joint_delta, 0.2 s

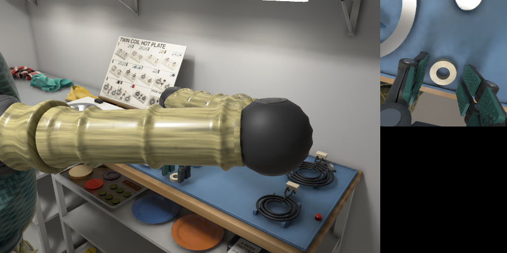R joints 115 70 57 136 -91 -78 64, 506 -293 896, 0 0 -100, 0 -100 0, 53. Torso joints 615. Base. Camera -146 -884 1444, 71 58 -41, 63 -77 0

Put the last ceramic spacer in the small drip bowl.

R485502508501491501502500 B500500500
